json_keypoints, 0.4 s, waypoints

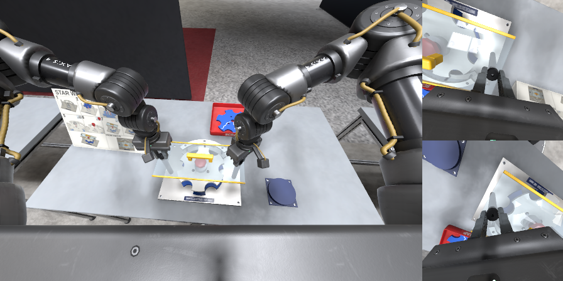R 371 -107 162, 0 0 -100, -61 79 0, 24. L 394 191 163, 0 0 -100, 1 100 0, 24. Base. Head 0 54. Camera 123 -1 640, 58 0 -81, 0 -100 0
{"right": {"points": [371.0, -107.6, 282.3, 384.4, -124.8, 162.3, 357.6, -90.0, 162.3]}, "left": {"points": [394.1, 191.5, 283.1, 394.1, 213.3, 163.0, 393.6, 169.4, 163.1]}, "base": [0.0, 0.0, 0.000], "head": [-0.001, 0.948]}

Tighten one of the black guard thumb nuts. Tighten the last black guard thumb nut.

{"right": {"points": [371.2, -106.6, 282.2, 388.4, -128.4, 162.1, 353.9, -84.4, 162.2]}, "left": {"points": [394.4, 192.2, 282.9, 394.3, 220.1, 162.9, 393.9, 164.2, 163.0]}}
